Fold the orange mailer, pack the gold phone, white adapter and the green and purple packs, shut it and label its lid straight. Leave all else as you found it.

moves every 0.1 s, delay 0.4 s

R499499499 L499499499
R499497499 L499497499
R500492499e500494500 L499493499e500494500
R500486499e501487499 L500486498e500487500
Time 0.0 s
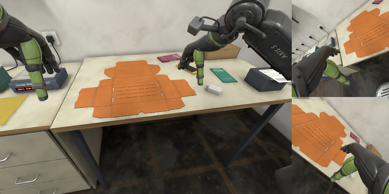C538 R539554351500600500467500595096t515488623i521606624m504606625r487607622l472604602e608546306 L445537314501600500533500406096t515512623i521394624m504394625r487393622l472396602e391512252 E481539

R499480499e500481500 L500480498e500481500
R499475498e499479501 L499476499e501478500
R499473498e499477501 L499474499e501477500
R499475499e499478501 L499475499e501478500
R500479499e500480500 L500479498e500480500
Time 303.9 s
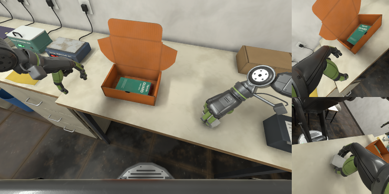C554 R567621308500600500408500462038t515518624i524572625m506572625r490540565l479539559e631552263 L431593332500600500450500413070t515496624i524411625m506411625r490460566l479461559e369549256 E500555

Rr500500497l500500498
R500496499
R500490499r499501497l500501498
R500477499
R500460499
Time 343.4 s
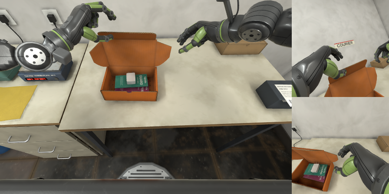C554 R533568357434575507511500599042t515518624i523575625m506575625r490540566l479539560e623528279 L472551355564549558488582444040t515480624i524425625m506426625r490460566l479461560e384519273 E500555

hold
hold
hold
R498500515500492500500t500501500i500499500m500499500 L502500500500494500500e504497505
R492501530500485500500t500504500m500498499l500500499 L500502501500488500500t500496500i500504500m500504500e508495509
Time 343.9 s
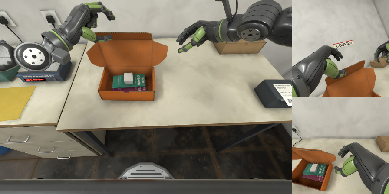C554 R531568357434574507511500599042t515518624i523575625m506575625r490540566l479539560e620528280 L470551355564550558487582444040t515480624i524425625m506426625r490460566l479461560e381520272 E500555

R488504532501485500500t500500501i500501500m500499500l500499500 L499505504500486500500e510496513
R486509522501489500500t500506500i500498500m500497500 L500507505500487500500t500500501i500501500m500501500e509501515
R484514510t500503500i500496500m500497500 L501510507t500494499i500502500m500503499r500500499l500500499e505510515
R483517500t500511498i500495500m500495499r500500499l501500499 L501513509t500501500i500499500m500501500l501500500e501519513
R483516497t499500500i500497500m500498500r499500500l501500500 L500514512t501493499i500503500m500504500l500500499e500520512
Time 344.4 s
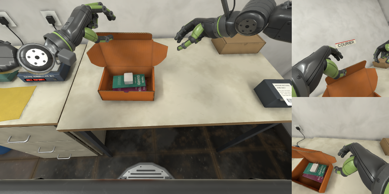C554 R529569365433574498498501600039t515520624i523574625m506574625r490540566l479539559e614529288 L470552356557550565493582443037t515479624i524427625m506428625r490460566l479461560e383519275 E500555

R485515497t500507499i500497500m500496500r500500499l500501499 L499515512t500501500i500501500m500499500l500500501e502522512
R491509498t500496501i501500500m500501501r500500501l500500501 L500509507m500499500
Ri500501500 L500503502r500500501
hold
Rt500504500i500496500m500495500 Lt500496500i500504500m500504500
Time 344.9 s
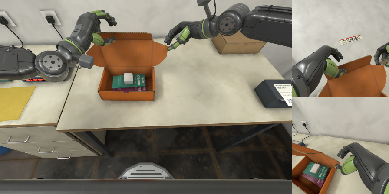C554 R521576369433574494491500600027t515527623i523570625m506570625r490540565l479539559e610532293 L470558361551550570499582442031t515476624i524429625m506431625r490460566l479461559e384525281 E500555

Rt500505500i500496500 Ll500500499
Ri500496500m500494500 Lm500504500
Rt500504500i500496500m500495500 Lt500497500i500504500m500504500
Rt500504500i500496500m500495500 Lt500497500m500504500
Ri500496500m500495500 Li500504500m500504500
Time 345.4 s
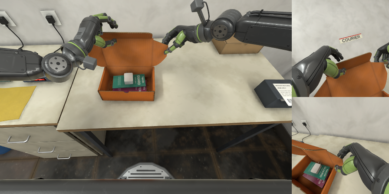C554 R519579368433574494491500600030t515524624i523570625m506569626r490540566l479539560e608532294 L470561363551550570498582443030t515476624i524431625m506430625r490460566l479461560e384528282 E500555

Rt500504500i500496500m500494500 Lt500497500i500504500m500504500
Rt500504500i500496500m500494500 Lt500497500i500504500m500504500
Rt499504500i500495500m500500499 Lt500497500i500504500m500504500
Rt499504500i500495500 Lt500497500i500504500m500504500
Rt500504500i500497500 Lt500497500i500504500m500504500
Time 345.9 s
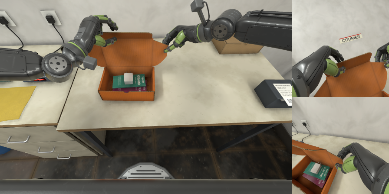C554 R519579368433574494491500600014t516532624i524562625m506560626r490540566l479539560e608532294 L470561363551550570498582443017t515470624i524437625m506438625r490460566l478461559e384528282 E500555

Rt500504500i500501500m500501500 Lt500497500i500504500m500505500
Rt500504500 Lt500502500i500504500m500505500
Rt500504500 Li500505500m500505500
Rt500504499i499495499m500498500r500500499l500500499 Lt500497499i499502499m500501499
Rt502514494i498489497m500493497r500500497l500501498 Lt501484495i498506497m499505496r500499498l501500499
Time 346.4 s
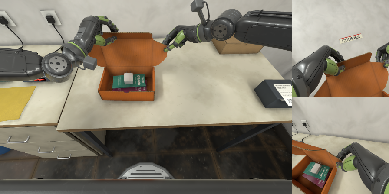C554 R519579369433574494491500600005t515538624i524558626m506559625r490540566l479539560e608532294 L470561363551550570498582443007t515465624i524444625m506444625r490460566l478461559e384528282 E500555

Rt503526487i497483494m499487494l501500497 Lt503472489i497511494m499510493r500500497l501500497
Rt505532481i496481491m499485492r500500497l501501497 Lt503472487i497513494m499512493r500500497
R500499499m499487493r500500497 Lt502479491i498510495m499509495r500500497
Rt505532482i497480492m499486493r500500497l501500497 Li498511495m499510495r500500497l500500498
Rt505531482r500500497l500500498 Lr500500497l501500498
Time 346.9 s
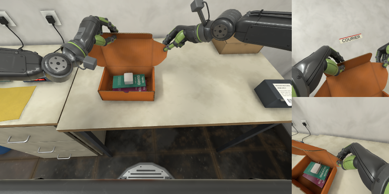C554 R519579368433574494491500600000t515543624i524558626m506557624r490540565l478539559e608532294 L470561363551550570498582442000t516462623i523447625m506449624r490460565l479461559e384528282 E500555

Ri500480492r500500497l500500498 Lr500500497l501499498
Ri498481491r500501497l500500498 Lr500500497l500499498
R499499498500499500500
Rt502532481i494483492r500501498l500501498 Lt502476489i497512494m497511493r500499498l500500498
Lt502478490i497511495m497510494l500499498
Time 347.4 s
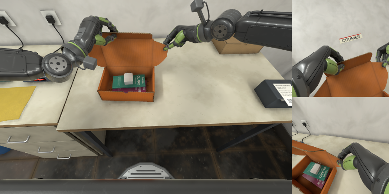C554 R519579369433574494491500600000t515544623i522556626m507555624r490540561l479539555e608532294 L470561363551550570498582442000t516461623i523447624m508449624r490460561l479461555e384528282 E500555

R500499499500502500500 Lt501480491r499499498
R499499497500509500500m498486492r499501499l500501499e499493499 Lt502477490i497512495m497511494r499499499
R499499495500516500500e500494498 Lt503474487i497514494m498513493l500499499
R499498494500518500500 Lt504470484i497516492m497514491r500498499
R499498494501518500500t503532482r500502499 Lm497515491
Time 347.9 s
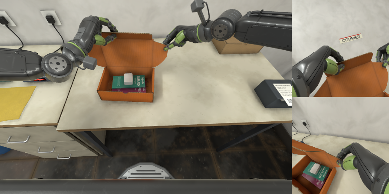C554 R519579369433574494491500600000t516544623i527555625m507555624r490541557l478541552e608531294 L470560363551550570498582442000t516460623i523447624m508449624r491459558l479459552e384528282 E500555

R498498495501519500500 L500499500500499500500t503475488i499514493m499513492
R499498495501519500500 Lt503478490i503513494m499511493
R498498494501519500500 Lt503476489m499512493
R498498493501518501500t504531482i493485493m495483491 Lt501479491i498510496m497511494
R497498493500518501500e486497511 Lt500480491i497509496m498510494
